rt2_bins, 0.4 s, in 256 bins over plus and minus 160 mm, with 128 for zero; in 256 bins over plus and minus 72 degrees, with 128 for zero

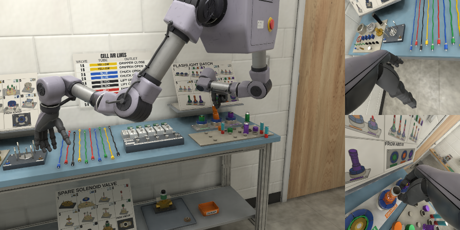R 341 -469 983, -1 0 -100, -19 -98 0, 0, tips 14 39 124, 22 61 126, 5 44 72, -11 40 64, -27 38 58. L 491 451 1021, -37 -5 -93, -93 -7 37, 96, tips 15 12 123, 26 -105 124, 5 -106 125, -16 -106 122, -40 -102 103. Base. Camera -441 945 1402, 60 -75 -28, -79 -62 -3

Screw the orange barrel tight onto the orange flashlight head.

0 128 128 128 128 128 128 182 128 121 128 129 134 127 128 128 129 128 128 128 128 128 129 128 128 128 128 128 128 0 128 128 128 128 128 128 128 128 128 128 128 128 128 128 128 128 128 128
